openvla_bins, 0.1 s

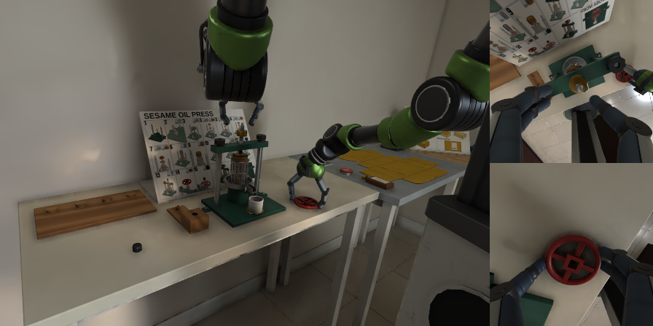R 208 125 969, -7 95 31, 90 20 -39, 78, tips 0 -47 145, 12 48 147, -12 49 147. L -15 -127 846, -8 94 32, 99 4 15, 56, tips 0 36 145, 12 -36 146, -12 -39 146. Base. Camera 1242, 8 -95 -31

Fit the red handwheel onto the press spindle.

128 128 128 128 128 128 128 128 128 128 128 127 128 128 128 128 117 138 117 128 126 127 114 128 128 128 128 128 128 128 129 128 128 128 128
